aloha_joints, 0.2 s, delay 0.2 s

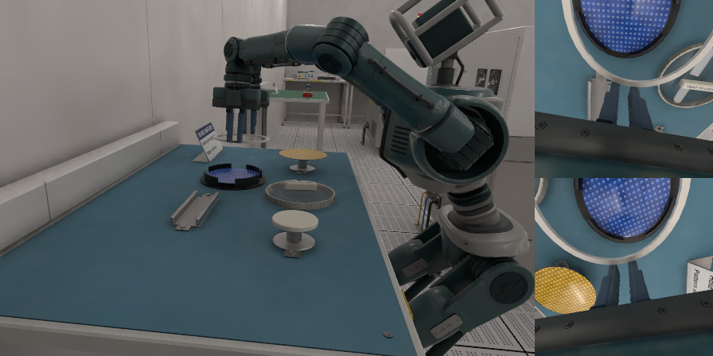R joints 124 10 -119 67 -52 87 138, 531 -69 126, 1 -4 -100, 100 -2 1, 14. L joints 126 9 -123 65 -54 90 132, 538 97 136, 2 15 -99, -100 3 -2, 14. Torso joints 253. Base. Camera 348 1049 326, 11 -95 -29, -99 -12 3
[2.207, 0.153, -2.152, 1.132, -0.939, 1.579, 2.305, 0.13, 2.170, 0.174, -2.085, 1.164, -0.914, 1.522, 2.401, 0.13, 0.253, 0.000, 0.000, 0.000]

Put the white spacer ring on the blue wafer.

[2.114, 0.151, -2.154, 1.074, -0.951, 1.516, 2.262, 0.13, 2.097, 0.116, -2.113, 1.069, -0.944, 1.516, 2.368, 0.13, 0.253, 0.000, 0.000, 0.000]
